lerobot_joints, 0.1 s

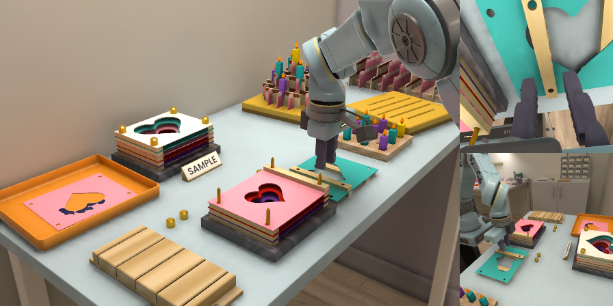R joints 12 41 -25 80 -3 75 -61, 581 -268 859, 0 0 -100, -2 -100 0, 24. Torso joints 366. Base. Camera 172 467 1264, 59 -69 -42, -76 -65 -2
{"j1.pos": 12.4, "j2.pos": 40.5, "j3.pos": -25.3, "j4.pos": 80.0, "j5.pos": -2.8, "j6.pos": 75.0, "j7.pos": -60.5, "grip.pos": 33, "t1.pos": 365.7, "forward.pos": 0.0, "left.pos": 0.0, "turn_left.pos": 0.0}

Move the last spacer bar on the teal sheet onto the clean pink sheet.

{"j1.pos": 12.6, "j2.pos": 41.2, "j3.pos": -24.9, "j4.pos": 81.6, "j5.pos": -1.4, "j6.pos": 72.0, "j7.pos": -60.0, "grip.pos": 33, "t1.pos": 365.8, "forward.pos": 0.1, "left.pos": -0.1, "turn_left.pos": 0.0}
